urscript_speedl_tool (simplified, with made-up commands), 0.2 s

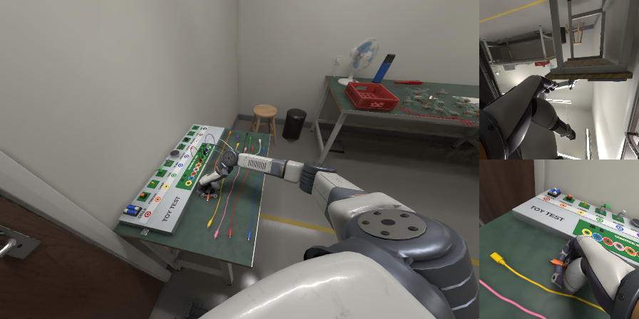R -141 630 393, -5 91 -42, -99 0 11, 0, tips 18 35 105, 19 56 107, 6 43 71, -10 40 64, -21 40 57. L -262 700 -182, -17 -70 69, -62 -47 -63, 96, tips 15 12 123, 21 -106 124, 4 -106 125, -13 -107 122, -28 -104 102. Base. Head -30 44. Camera 1375, 0 70 71, 100 0 0

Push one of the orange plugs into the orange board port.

right: speedl(in_tool([0.009, 0.000, -0.015, 0.00, 0.00, 0.00]), a=5)
right: rq_move(255)
right: set_thumb([0.000, 0.000, 0.000])
right: set_index([0.004, -0.008, -0.002])
right: set_middle([0.000, 0.000, -0.012])
right: set_ring([0.000, 0.000, -0.012])
right: set_little([0.004, 0.005, -0.007])
left: speedl(in_tool([0.000, 0.000, 0.000, 0.00, 0.00, 0.00]), a=5)
left: rq_move(0)
left: set_thumb([0.000, 0.000, 0.000])
left: set_index([0.000, 0.000, 0.000])
left: set_middle([0.000, 0.000, 0.000])
left: set_ring([0.000, 0.000, 0.000])
left: set_little([0.000, 0.000, 0.000])
set_base([0.000, 0.000, 0.00])
set_head([0.00, 0.00])
